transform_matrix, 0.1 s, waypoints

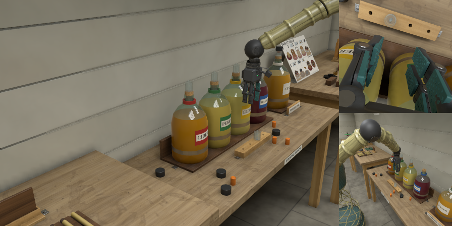R 726 -204 243, 1 1 -100, -9 100 0, 47. Base. Camera -131 1107 770, 69 -63 -36, -68 -73 -3
matrix: -0.996 -0.085 0.008 0.726 -0.085 0.996 0.005 -0.204 -0.008 0.005 -1.000 0.243; gripper: 0.047
base: 0.000 0.000 0.000

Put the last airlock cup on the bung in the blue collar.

matrix: -0.996 -0.086 -0.001 0.703 -0.086 0.996 0.005 -0.226 0.000 0.006 -1.000 0.149
base: 0.000 0.000 0.001
